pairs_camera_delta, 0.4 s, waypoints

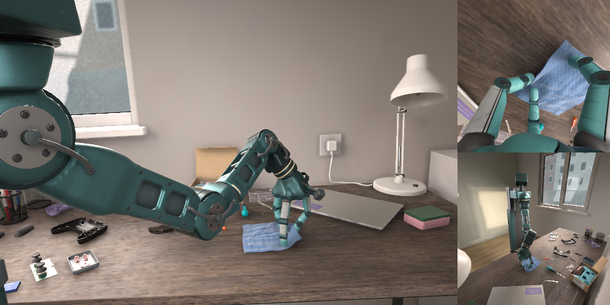R 166 202 826, 5 98 21, -99 7 -7, 55, tips 0 -8 152, 62 36 151, -25 14 154. Camera 397, -6 -98 -21

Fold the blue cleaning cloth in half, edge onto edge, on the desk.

position x=+0 y=+1 z=+0 rotation rx=-0.1 ry=+0.0 rz=+0.0 grip=-4 thumb thumb_x=+0 thumb_y=+0 thumb_z=+0 index index_x=+10 index_y=+6 index_z=-1 middle middle_x=+16 middle_y=-10 middle_z=-3
